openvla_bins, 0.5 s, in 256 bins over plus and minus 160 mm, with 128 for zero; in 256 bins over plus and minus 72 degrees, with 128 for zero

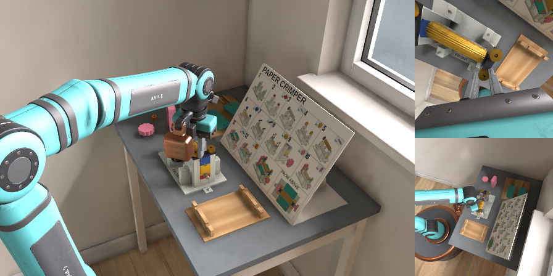R -33 38 1231, 1 80 60, 92 23 -32, 21. Camera 903, 0 -80 -60

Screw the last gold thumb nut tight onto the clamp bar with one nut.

128 128 128 128 88 98 84
